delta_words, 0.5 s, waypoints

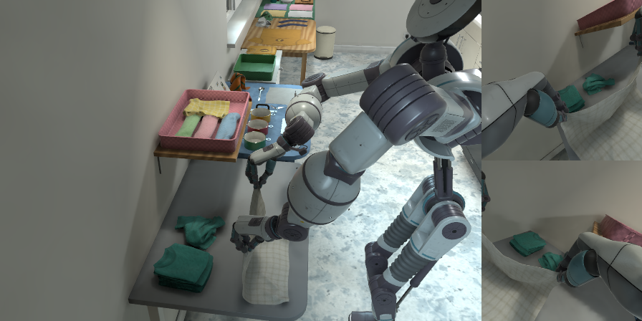R 51 921 1221, -18 97 -15, -98 -19 -6, 0, tips 19 50 154, 29 63 155, 6 59 153. L 9 922 908, -12 97 19, 92 19 -35, 0, tips 20 -49 153, 31 -61 154, 6 -59 154. Base. Camera 1892, -1 56 83, 100 1 0

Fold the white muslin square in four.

R left 28 down 31 away 4 tipaway 1 tipleft 6 open 1t506533485i499476490m501493496 L left 28 down 31 away 4 tipaway 1 tipleft 6 open 1t505467485i497522490m500509495 B500500500
